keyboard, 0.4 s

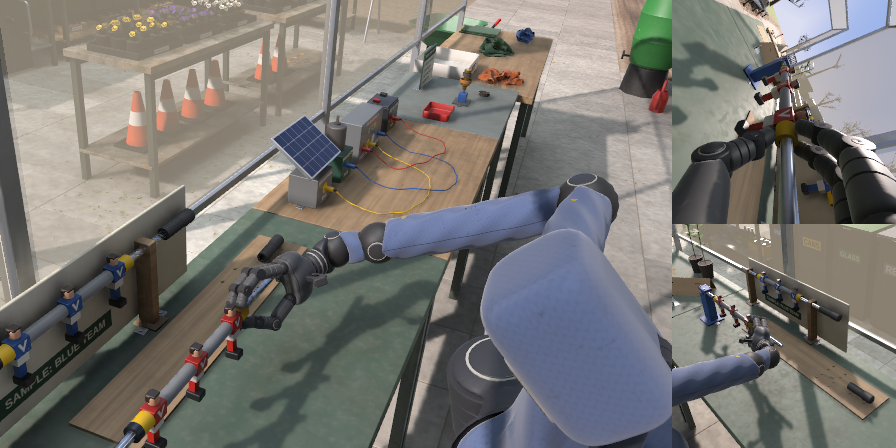R -105 750 991, -66 14 -74, -39 -90 17, 22, tips 0 -22 177, 15 23 178, -15 23 178. Base. Camera 1739, 5 48 88, 100 -10 0

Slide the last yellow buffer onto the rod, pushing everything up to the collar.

> d6 r3 s1 z18 thumb 0 -12 0 index 0 9 0 middle 0 10 0
